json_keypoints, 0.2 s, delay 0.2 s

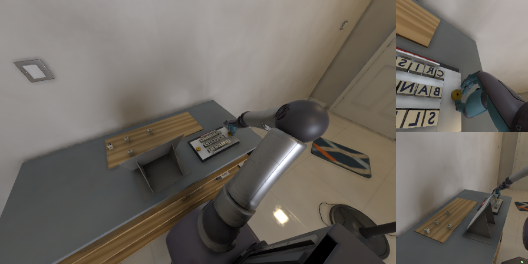R 432 -401 790, -1 -2 -100, 93 -38 -1, 28, tips 15 31 122, 18 82 125, 6 66 123, -10 40 63, -21 39 57. Base. Head -31 44. Camera 11 107 1410, 61 -36 -70, -51 -86 0
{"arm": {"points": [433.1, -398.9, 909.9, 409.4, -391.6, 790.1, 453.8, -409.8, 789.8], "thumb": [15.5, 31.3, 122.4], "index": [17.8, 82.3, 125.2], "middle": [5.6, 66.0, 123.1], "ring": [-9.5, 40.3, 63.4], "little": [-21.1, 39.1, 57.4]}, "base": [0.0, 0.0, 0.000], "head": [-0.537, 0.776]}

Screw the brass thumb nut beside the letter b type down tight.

{"arm": {"points": [434.2, -390.1, 912.6, 411.0, -404.9, 792.6, 457.7, -375.7, 792.6], "thumb": [15.5, 17.5, 125.0], "index": [23.8, 71.1, 125.2], "middle": [6.3, 72.5, 125.7], "ring": [-9.5, 40.3, 65.4], "little": [-20.8, 39.7, 58.4]}, "base": [0.1, 0.6, 0.003]}
